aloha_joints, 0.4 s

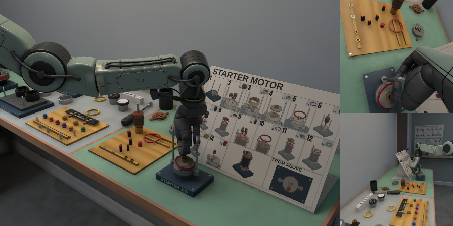R joints -11 46 48 14 -93 -87, 707 141 58, 6 -39 -92, -14 91 -39, 0, tips 22 49 129, 25 62 131, 8 53 78, -13 51 69. Torso joints 733. Base. Camera 764 -689 580, -10 90 -42, 99 11 -1
[-0.184, 0.800, 0.837, 0.243, -1.626, -1.521, 0.00, 0.022, 0.049, 0.129, 0.025, 0.062, 0.131, 0.008, 0.053, 0.078, -0.013, 0.051, 0.069, 0.733, 0.000, 0.000, 0.000]

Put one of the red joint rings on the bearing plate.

[-0.179, 0.816, 0.803, 0.244, -1.623, -1.473, 0.00, 0.023, 0.054, 0.127, 0.026, 0.058, 0.128, 0.008, 0.053, 0.078, -0.014, 0.050, 0.070, 0.733, 0.000, 0.000, -0.001]
